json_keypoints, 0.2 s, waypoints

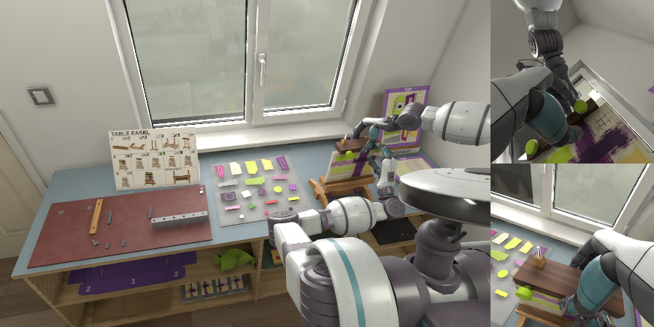R 797 -192 323, -5 34 -94, 99 14 0, 54, tips 20 15 153, 29 88 155, 6 89 154. L 740 -241 309, 98 15 -8, -11 16 -98, 38, tips 21 -29 153, 33 -90 155, 9 -86 154. Base. Camera -179 419 1112, 74 -8 -67, -9 -100 2
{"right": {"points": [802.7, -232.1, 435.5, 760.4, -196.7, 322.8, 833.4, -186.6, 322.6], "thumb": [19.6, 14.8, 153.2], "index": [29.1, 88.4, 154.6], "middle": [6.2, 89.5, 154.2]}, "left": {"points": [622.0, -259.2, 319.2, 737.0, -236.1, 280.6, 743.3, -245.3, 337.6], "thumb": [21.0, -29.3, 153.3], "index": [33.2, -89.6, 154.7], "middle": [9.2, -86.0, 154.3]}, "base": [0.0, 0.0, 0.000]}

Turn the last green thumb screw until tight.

{"right": {"points": [801.8, -232.9, 435.0, 767.7, -195.9, 322.2, 825.9, -187.9, 322.5], "thumb": [24.1, 49.0, 147.1], "index": [29.9, 67.0, 148.8], "middle": [6.7, 76.8, 150.3]}, "left": {"points": [624.2, -289.9, 313.6, 739.3, -265.7, 277.0, 745.4, -276.4, 331.2], "thumb": [21.1, -29.1, 153.3], "index": [33.7, -86.2, 154.3], "middle": [9.1, -85.5, 154.5]}, "base": [0.0, -0.3, 0.000]}
